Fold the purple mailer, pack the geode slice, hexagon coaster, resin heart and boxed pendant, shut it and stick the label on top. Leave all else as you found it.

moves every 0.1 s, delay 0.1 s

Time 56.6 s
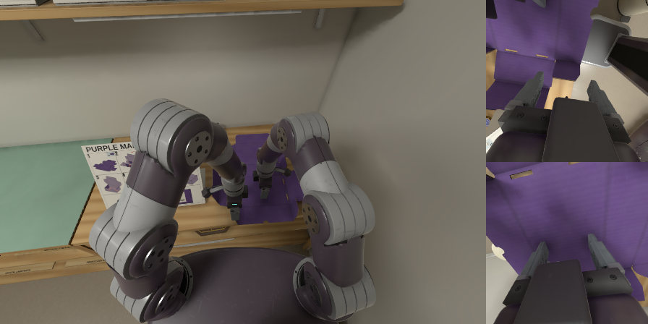C553 R519688356500600501494499600080e529571321 L490667326500600500507500400088e473549297 E500552

hold
hold
R499504499499500500500 L500515499
R499509499 L500531499
R499509500 L500534500500499499500
R499505500 L500528501
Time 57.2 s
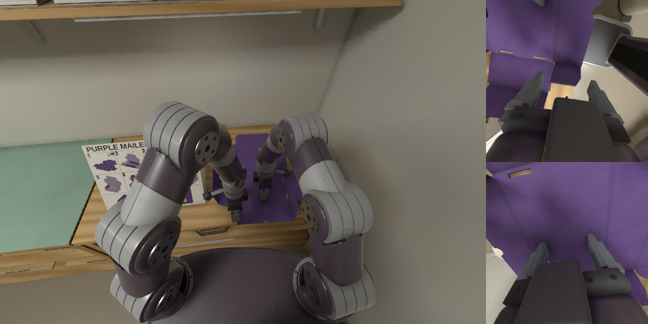C553 R519690356500600499494501600080e528573322 L490674326499600500507500400088e476554302 E500552

R500506499 L499519502
R500506499 L499510505
L499503506
L499499507
L499496506
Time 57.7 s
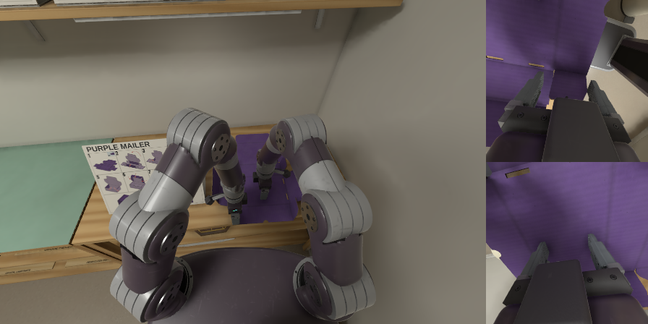C553 R519690357500600501494499600079e528574323 L490683329500600500507500400088e478561309 E500552

L500493506
L501491508
L501491509
L501490511
R500506499499499499500 L501488512
